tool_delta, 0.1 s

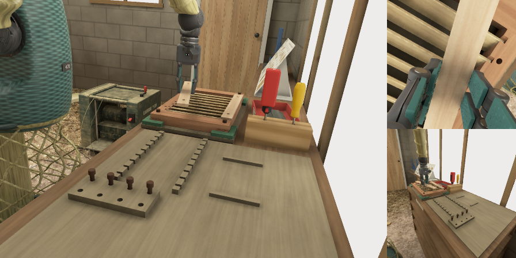R -9 229 988, 0 100 0, -100 0 4, 35. Base. Camera 344, 3 36 93, 100 -7 0

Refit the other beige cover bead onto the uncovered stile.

R457503509500499521492 B500500500
